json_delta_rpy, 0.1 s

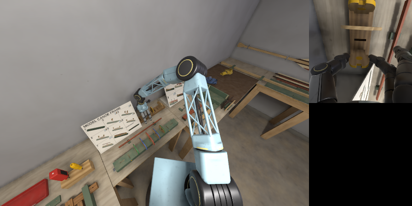R 617 413 89, 0 0 -100, -70 -72 0, 49, tips 0 -41 175, 30 96 176, 0 31 178, -30 96 176. Base. Camera 19 214 951, 66 9 -74, 13 -99 0

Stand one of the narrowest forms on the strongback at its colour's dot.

{"arm": {"position": {"x": 0.1, "y": -0.3, "z": 14.9}, "grip": 0.22}}
